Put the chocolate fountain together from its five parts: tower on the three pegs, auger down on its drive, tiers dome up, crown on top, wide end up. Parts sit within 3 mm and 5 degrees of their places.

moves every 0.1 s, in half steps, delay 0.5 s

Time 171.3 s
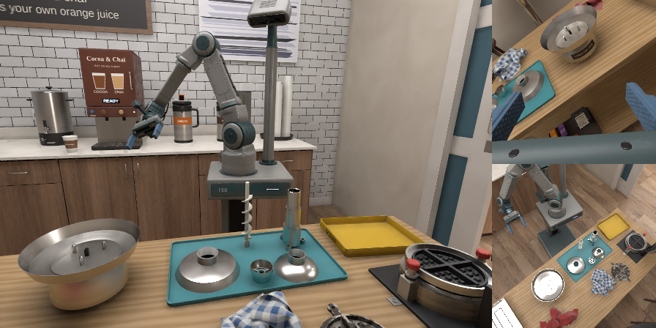C515 R403543494504545411409538515110e459451544

hold
R507498486500496500500
R518496464502490501497
R531494439501480503500
R543490419501474503497
R553490408501470503500
R559490406503468504500
R566490410502468505500
R570492415502468505496e509494473
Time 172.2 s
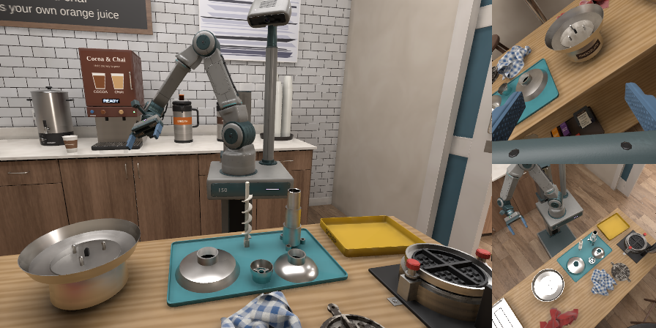C515 R406542489509545411408537510107e460451542

R577494420503468508500e510496476
R579496424503468508500
R585498426503470508500
R587498430501470507496
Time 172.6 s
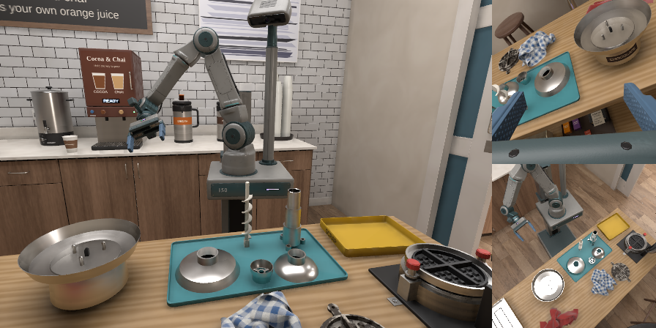C515 R419540468529547417407534487105e461449533

R591500436500472509500
R593502442502474510500
R595506445502476510500
R598508449502476510497
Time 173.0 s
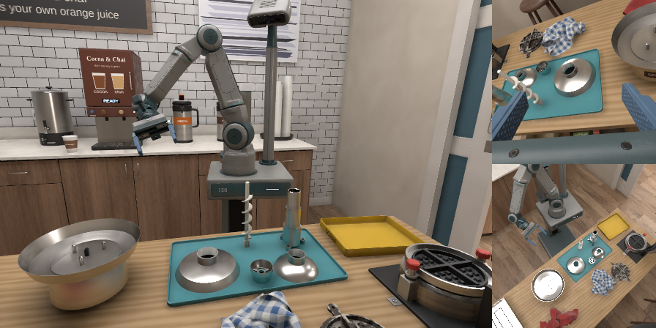C515 R437539451545551427411530466101e464448528

R597510455501480512500
R600510459500482513500e528494485
R603514465502484514500e527496487
R602518471503486513496
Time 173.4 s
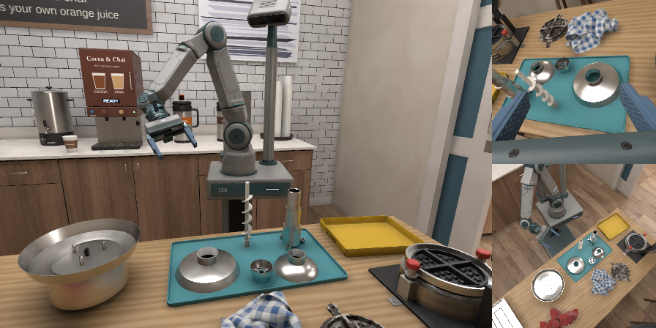C515 R457540438555555438418524449097e468447522

R604520477502488514500
R605522484503492515500
R604526494503496517500
R603530505504498518496
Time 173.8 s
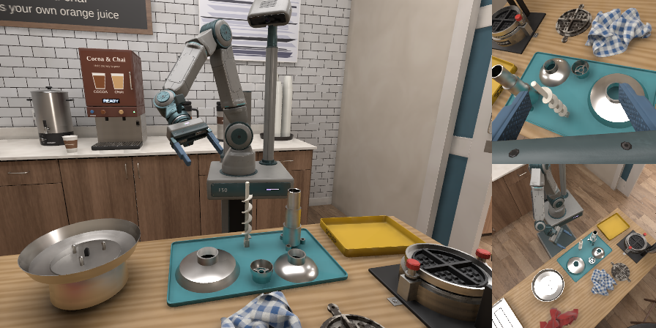C515 R476542430558561446423518438094e472446518

R599534517506500519500
R596536528506502519500
R586536542507504517500
R577536552510504516500
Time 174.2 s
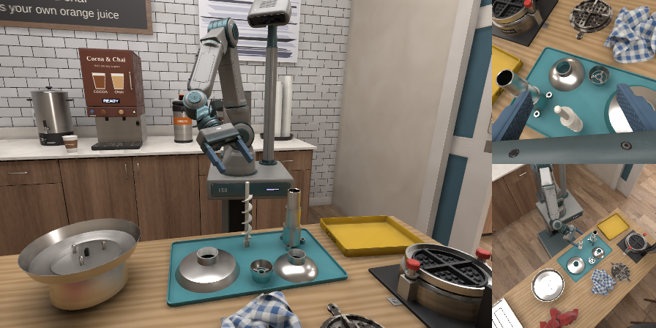C515 R498547425555568452427512433090e479445515

R560530549511504514500
R542520532508504511497
R524512519504502506500
hold
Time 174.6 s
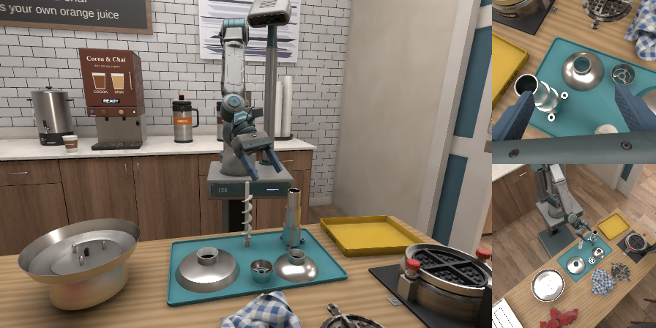C515 R522556432543578455425503434086e493444517

hold
hold
hold
hold
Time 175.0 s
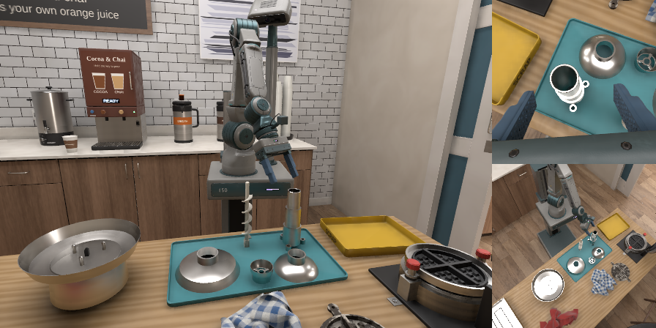C515 R531561439535584458423500436083e498444519

hold
R501502498500500500494
R507512495e436502458
R513526491500498500490e372516417
R516534486e343540384
R522542484e373558375
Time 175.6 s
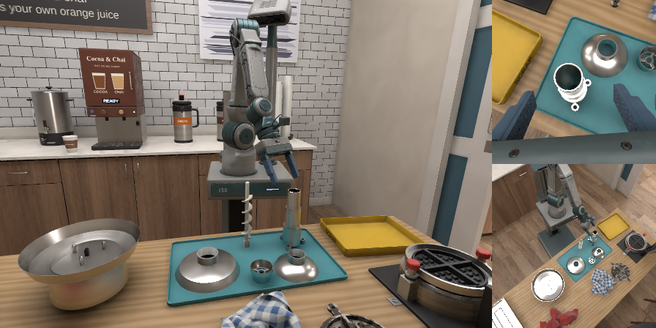C515 R532561440535584458423500436083e498444519

R525544481500500500493
R522544480
R516538481500500500496
R512528486
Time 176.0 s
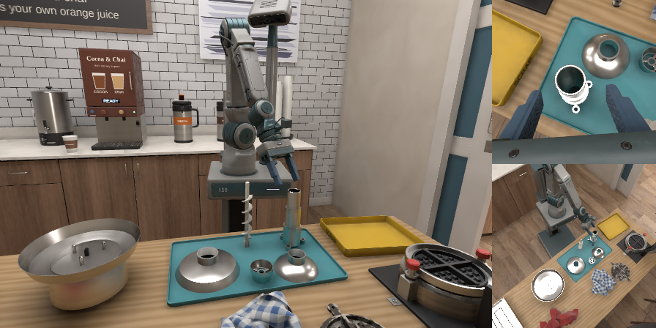C515 R533563439535584458423500436067e484445510

R509518491
R504508497
hold
hold
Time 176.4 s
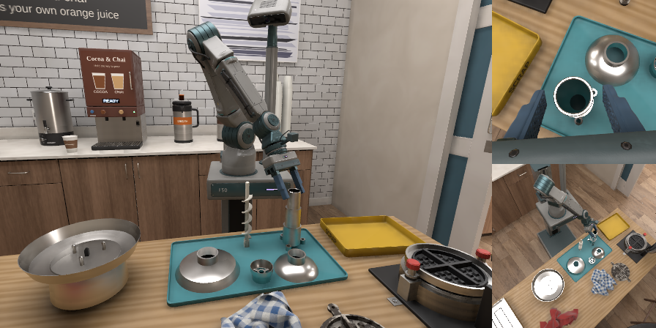C515 R538573435535584459424500435060e464458485

R500500500500500500460
R500500500500500500460
R500500500500500500460
R500500500500500500490
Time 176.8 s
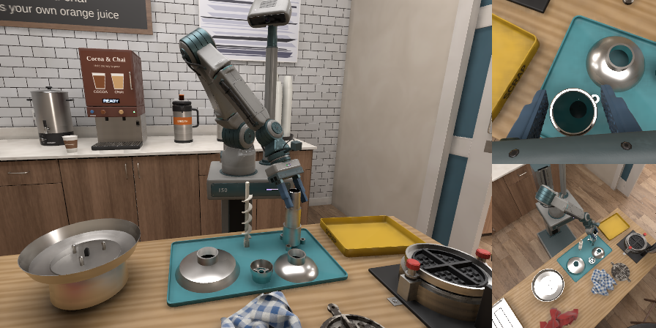C515 R540577432535584459424500435056e461464477

R500500500500500500490
R500500500500500500490
hold
hold
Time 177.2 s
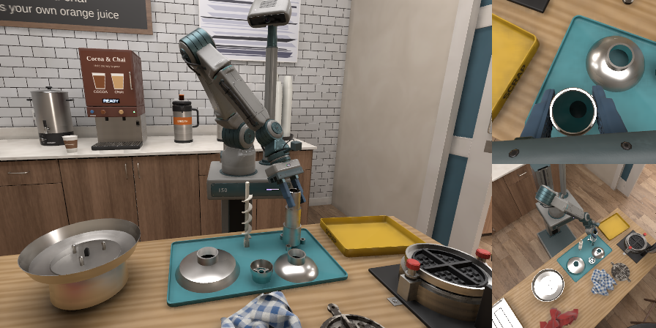C515 R540577432535584459424500435039e461464477

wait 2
R500476500
R497452496e542444571
R493442492499502502500e551440584
R488444485499504502500e541454575
R486444479498506499500e508474556
R480442469498512499500e467498530
R461440449500520500500e444514514
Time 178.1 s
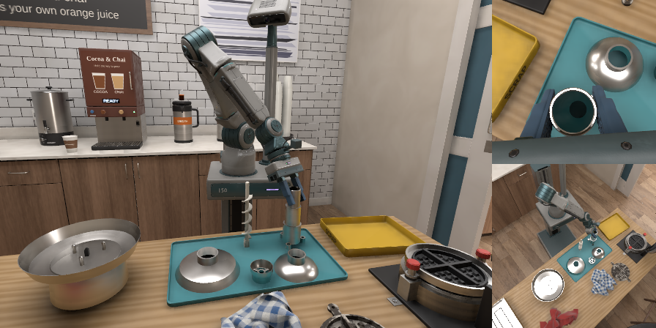C515 R539574432535584459424501435039e463462479

R442442433501528498500e444516509
R430450431499532497500e457514510
R417460438498532499500e471508517
R407470448499532502500e478504520
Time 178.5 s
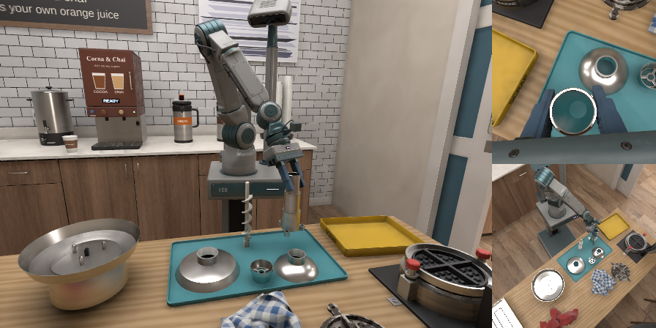C515 R537562429533584457421500438039e470452495

R398480457500532500500e481500524
R392486465500532500500e486498527
R388490472500532500500e489498526
R391492476500534500500e489498521
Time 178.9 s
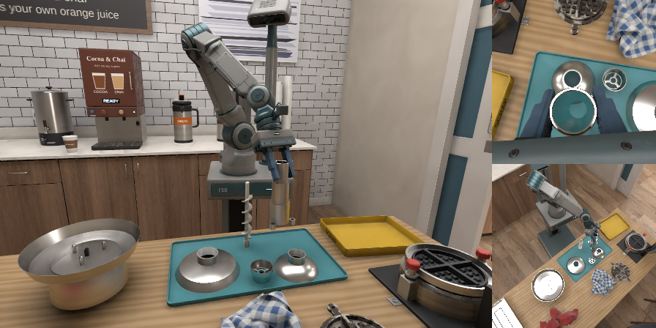C515 R522550414523584451409500459039e457455498

R391492476500534500500
R389492475499532502500
R389492475499532502500
R389492475500532500500
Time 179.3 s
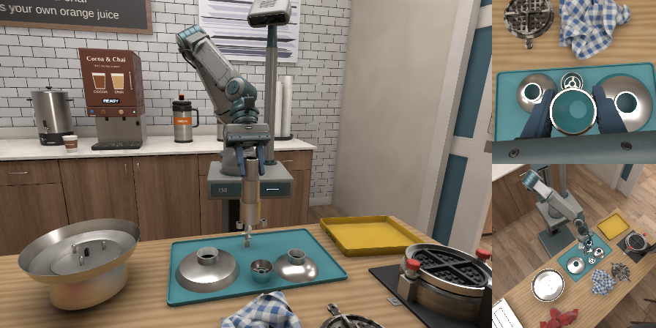C515 R502547406512584447402500478039e454455502

R391492476500532500500
R391492476500532500500
R393490477499532502500
R391490476499532502500
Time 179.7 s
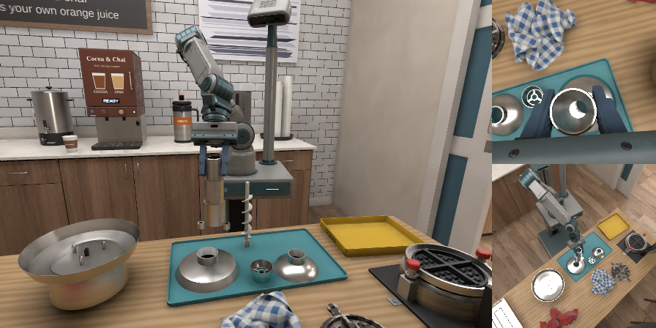C515 R478545401499584446400500503039e451456506

R391490476500532500500
R390492478500532500500e472526479
R392492479500532500500e472528477
R392492479499532502500e474528471
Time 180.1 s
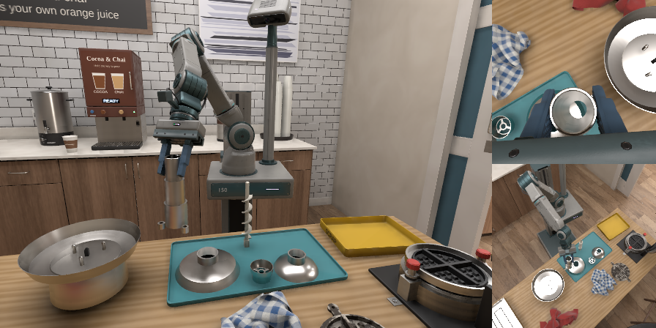C515 R455544395486584448403500526039e448457505

R395492478499532502500
R401498479500530500500
R422508485500522500500
R457524492499512502500
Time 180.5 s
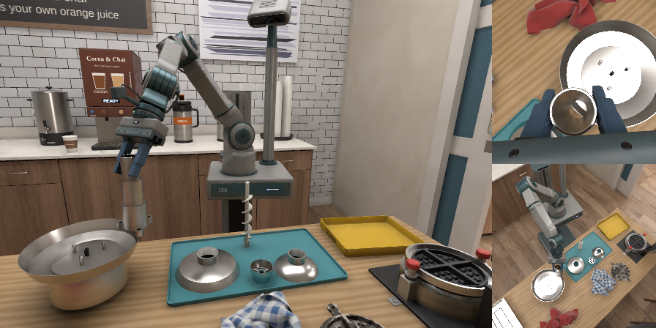C515 R431542390474584453412500548039e443462501

R487524495
R501514498
hold
hold
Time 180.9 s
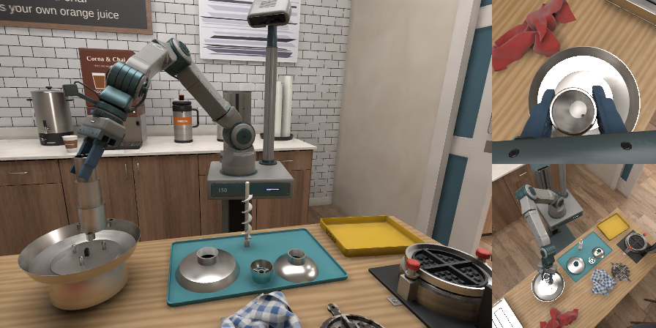C515 R407543385464584461427500568039e437470493

hold
hold
R502508501
R504518500
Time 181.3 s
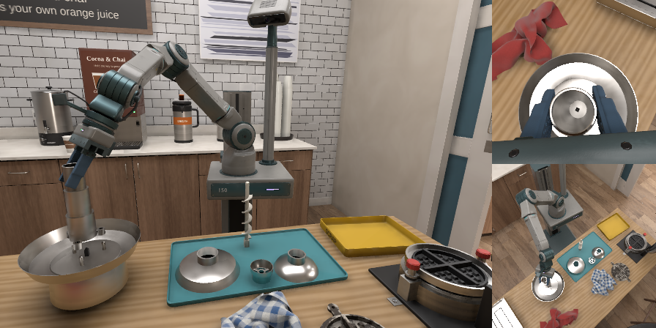C515 R405546384462584461428500569039e436471491

R503524499
R503522499
R500522500
R500522500
R502524501
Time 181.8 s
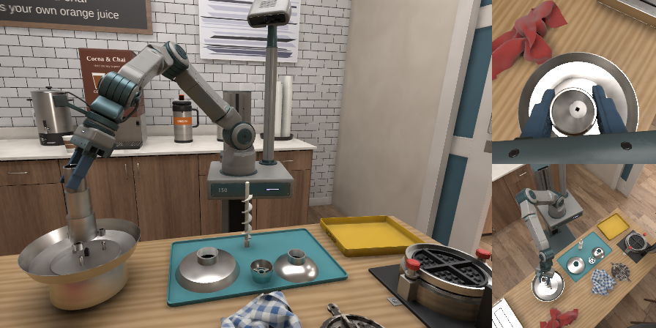C515 R406548384462584461428500569039e436471491

R502522501
R502514501
hold
hold
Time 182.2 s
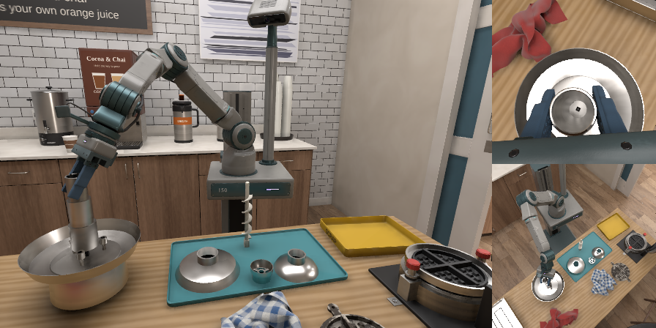C515 R406553384462584461428500569039e435473490

R500500500501500498523
hold
hold
hold
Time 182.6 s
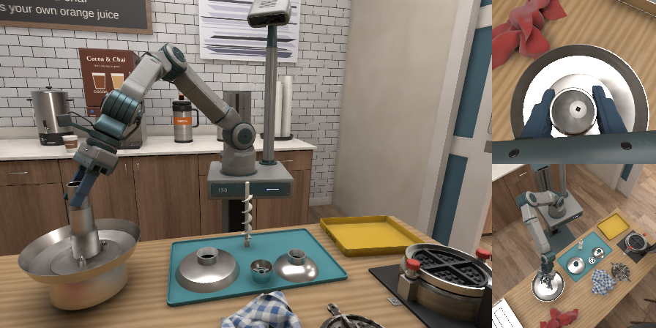C515 R406557384462584460428500569039e435474488

hold
hold
R507482508
R518460518
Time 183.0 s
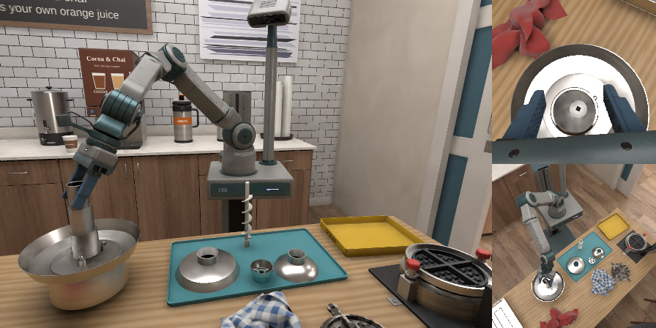C515 R406557384463584461428500569062e435474488

R529438531
R539428538
R554436543500496500500
R572458548500492500497e545452552
R584484547500490500500e546458546
R589506545500488500500
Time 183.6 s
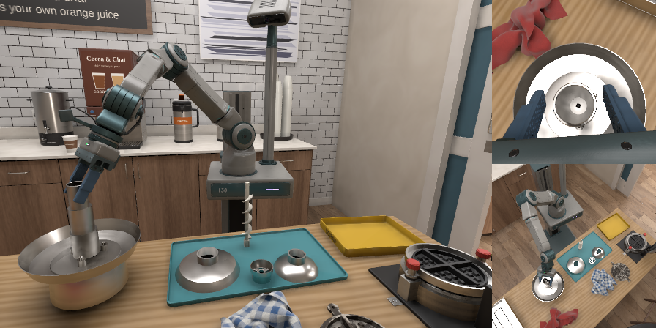C515 R409551387463584461428500569062e438469493

R595516544501486498500
R596516544501486498500
R594516545500488500500
R594516545500486500497
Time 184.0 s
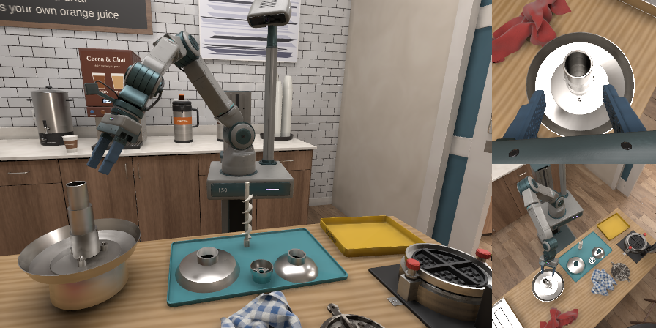C515 R419540395464584459426500567059e446460501

R594516545503486499500e567476527
R590516544503488499497e568480526
R570512534501490498500e562484520
R551508524500492500500e551488515
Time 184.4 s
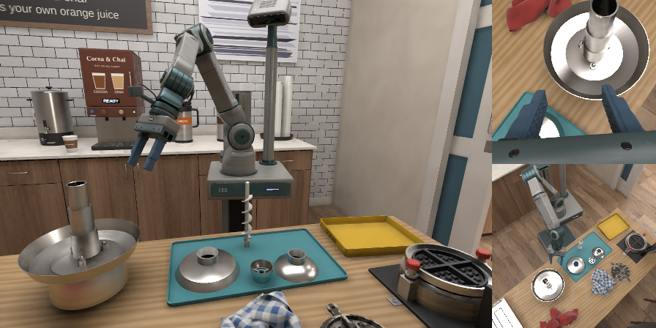C515 R439542405468584456420500560059e458452509

R540506518500494500500e553492511
R538508517501494498500e545494509
R544508520501494498500e508498515
R555510528500492500500e469502522
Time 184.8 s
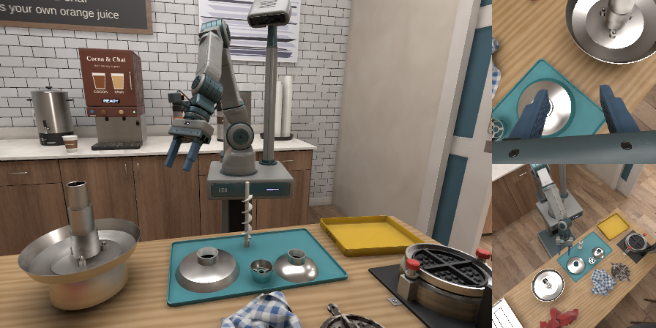C515 R459546415472584453414500552054e474446514

R566510534500490500497
R582512537500488500500
R591514542500486500500
R590514544500486500500
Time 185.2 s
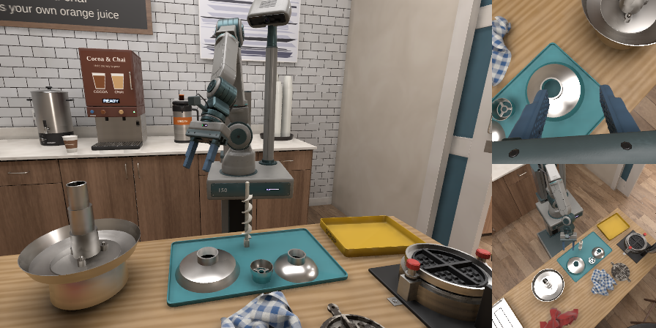C515 R470548420474584452412500547054e486444518

R584514543501488498500e501500503
R569514533501490498500
R549510523500492500500
R527504514
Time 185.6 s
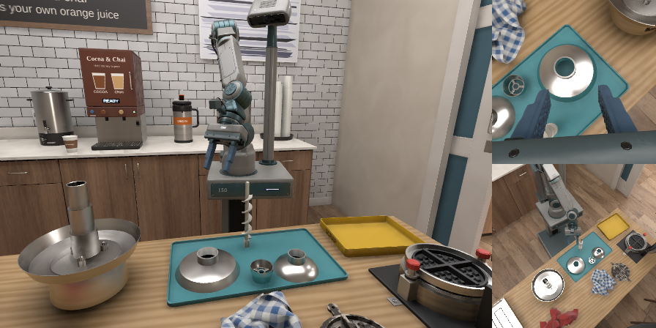C515 R483550426477584450409500541051e480445521

R509502505
hold
hold
R496514491501500498490
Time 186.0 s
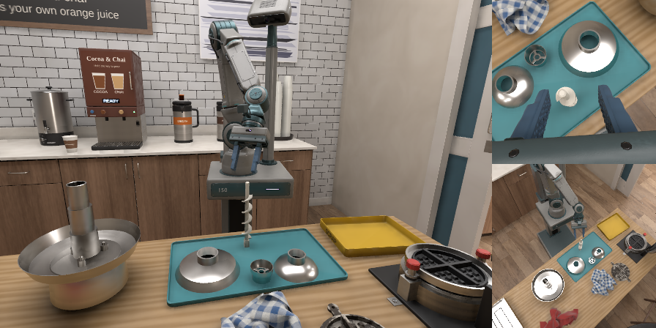C515 R502553436482584448405500532051e479445522

R494530481501500498480
R495540475
R493542474499500502495
R490534479
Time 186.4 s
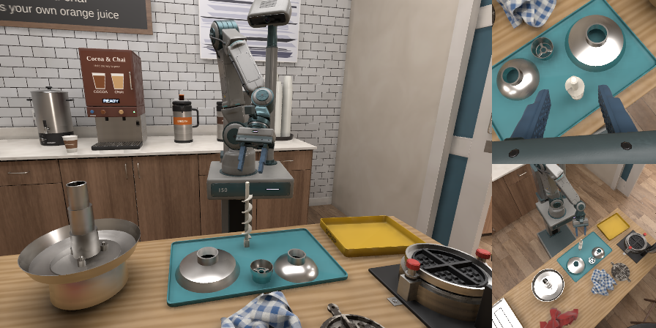C515 R504553437483584448405500531051e480445522

R494524486
R496510494
hold
hold
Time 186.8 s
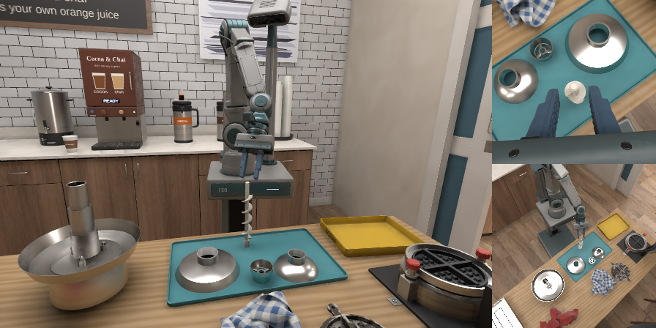C515 R503560433483584449405500531026e498444517

R500500500500498500474
hold
hold
hold
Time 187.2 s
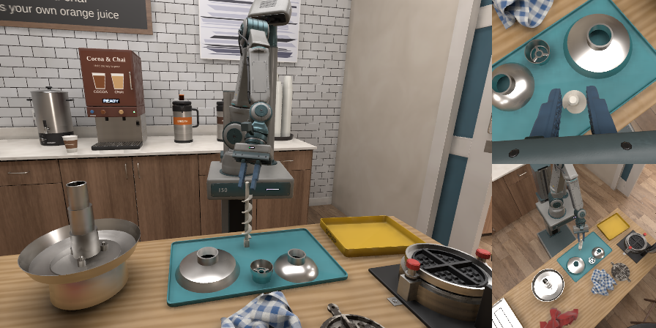C515 R501564430483584448405500531026e507445514

hold
hold
R501476498
R499450497
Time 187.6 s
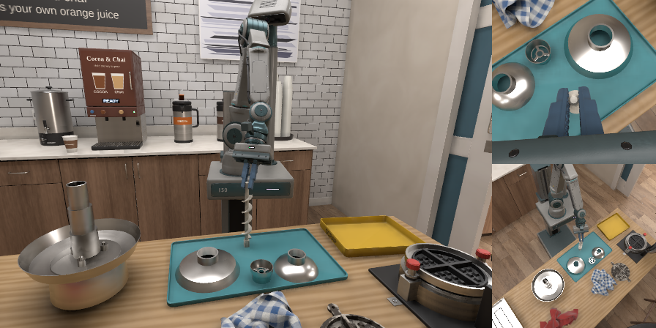C515 R501564430483584448405500530009e507445514

R492424498
R485410495e357504544
R469408486e371514538
R447414475e397520531
R430428466e422520521
R418442463e439518514
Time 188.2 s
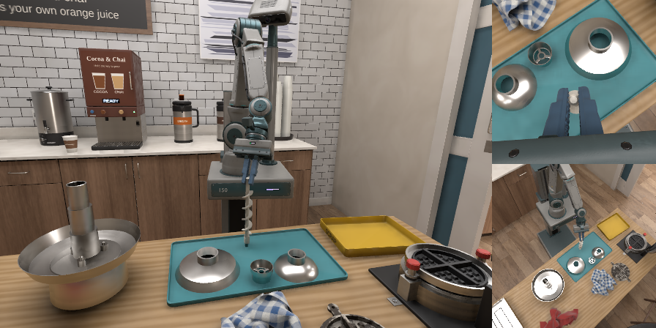C515 R501557430483584448405499531009e489444519

R414450461e449516508
R412452457e453518503
R412452457e456518498
R413454460e458520494
